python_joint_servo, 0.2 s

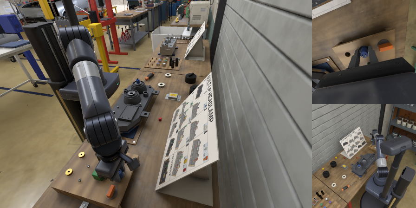R joints 51 68 40 0 72 -50, 458 -500 926, 0 0 -100, -3 -100 0, 27. Torso joints 561. Base. Camera 649 -701 1417, -20 76 -63, 97 23 -3
arm.servo_j([0.897, 1.187, 0.693, -0.003, 1.260, -0.868])
arm.gripper.move(0.027)
torso.move(0.561)
base.move(0.000, 0.000, 0.000)

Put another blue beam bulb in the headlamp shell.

arm.servo_j([0.897, 1.186, 0.694, -0.004, 1.257, -0.867])
arm.gripper.move(0.000)
